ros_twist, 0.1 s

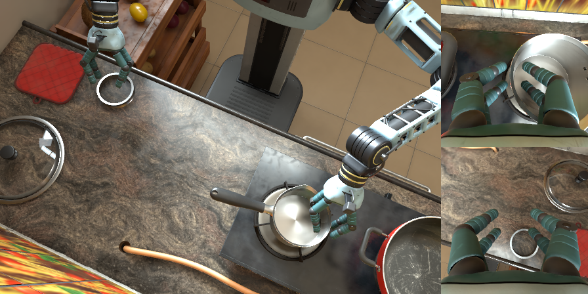R 505 -299 196, 60 18 -78, 28 -96 0, 49, tips 18 -33 131, 19 33 131, -19 33 131, -19 -33 131. L 621 341 177, 68 5 -73, 7 -100 0, 24, tips 19 20 131, 19 -20 130, -19 -20 131, -19 20 131. Camera 832 128 1041, -31 -10 -94, -41 91 4

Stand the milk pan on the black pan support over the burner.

right_twist: {linear: {x: 0.000, y: 0.000, z: 0.000}, angular: {x: 0.00, y: 0.00, z: 0.00}}
right_gripper: {position: 0.050}
right_thumb: {thumb_x: 0.000, thumb_y: 0.000, thumb_z: 0.000}
right_index: {index_x: 0.000, index_y: 0.000, index_z: 0.000}
right_middle: {middle_x: 0.000, middle_y: 0.000, middle_z: 0.000}
right_ring: {ring_x: 0.000, ring_y: 0.000, ring_z: 0.000}
left_twist: {linear: {x: -0.007, y: 0.007, z: 0.042}, angular: {x: 0.00, y: 0.00, z: 0.00}}
left_gripper: {position: 0.025}
left_thumb: {thumb_x: 0.000, thumb_y: 0.010, thumb_z: 0.001}
left_index: {index_x: 0.000, index_y: -0.022, index_z: -0.002}
left_middle: {middle_x: 0.000, middle_y: -0.014, middle_z: 0.000}
left_ring: {ring_x: 0.000, ring_y: 0.019, ring_z: 0.000}
